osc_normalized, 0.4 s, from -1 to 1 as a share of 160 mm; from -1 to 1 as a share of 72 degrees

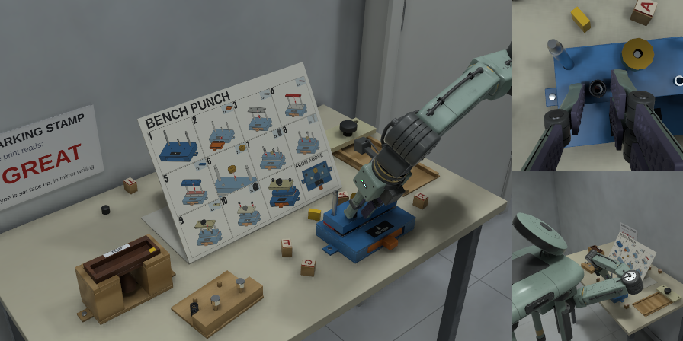R 629 58 888, 44 -17 -88, -36 -93 0, 22. Base. Camera 171 993 1657, 50 -66 -55, -80 -60 -1

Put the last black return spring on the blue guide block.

[0.005, 0.004, 0.094, 0.000, 0.000, 0.000, 0.63, 0.000, 0.000, 0.000]
